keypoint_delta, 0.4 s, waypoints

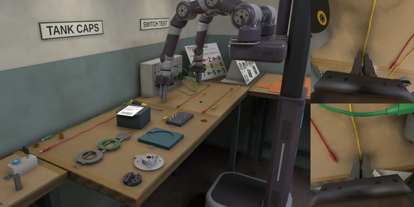R 301 440 1773, 9 98 16, -86 -1 52, 9. L 37 440 1390, -10 98 -15, 83 0 -56, 10. Base. Camera 468, -1 32 95, 100 2 0

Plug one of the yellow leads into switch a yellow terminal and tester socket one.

R587423442491500505507500495 L589423448494500505509500495 B500500500
